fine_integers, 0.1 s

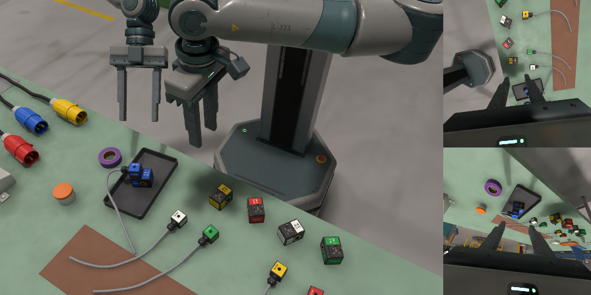R 635 -170 158, 64 30 -70, -43 90 -1, 66. L 680 38 250, 1 0 -100, 100 -8 1, 42. Camera 1098 307 784, -57 -31 -76, -47 88 -1
63462,-17050,15850,-5189,23048,2090,6574,67962,3822,25021,23046,21331,114,4213

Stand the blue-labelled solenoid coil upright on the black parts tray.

done
